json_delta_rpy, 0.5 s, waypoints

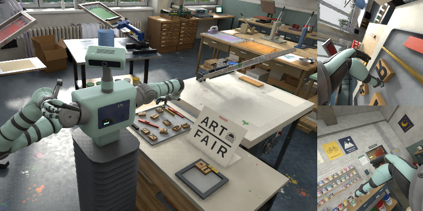R 394 -346 678, 88 48 3, 44 -82 35, 81, tips 13 -10 103, 18 89 104, 3 90 105. L -295 656 59, -10 -34 -94, 100 -4 -9, 71, tips 13 3 105, 17 -81 105, 4 -81 105. Base. Camera 1043 -560 1083, -65 58 -49, 63 77 9

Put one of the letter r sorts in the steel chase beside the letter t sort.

{"right": {"position": {"x": -0.2, "y": 0.2, "z": 0.1}, "rotation": {"roll": 0.1, "pitch": 0.1, "yaw": 0.0}}, "left": {"position": {"x": -3.2, "y": -1.4, "z": -30.4}, "rotation": {"roll": 0.0, "pitch": 0.0, "yaw": 0.5}, "grip": 0.84, "thumb": {"thumb_x": 0.0, "thumb_y": -2.0, "thumb_z": 0.0}, "index": {"index_x": 0.0, "index_y": 3.0, "index_z": 0.0}, "middle": {"middle_x": 0.0, "middle_y": 3.0, "middle_z": 0.0}}, "base": {"forward": 0.1, "left": 0.1, "turn_left": 0.0}}
